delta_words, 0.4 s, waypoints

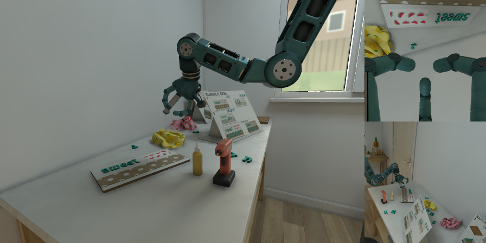R -56 83 644, -60 74 29, -79 -50 -35, 30, tips 0 -25 137, 19 11 137, -19 11 137. Base. Camera 287, -1 19 98, 100 3 0

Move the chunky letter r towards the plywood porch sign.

R right 0 tipaway 0 close 6t500504499i497498499m503498499 B513500498
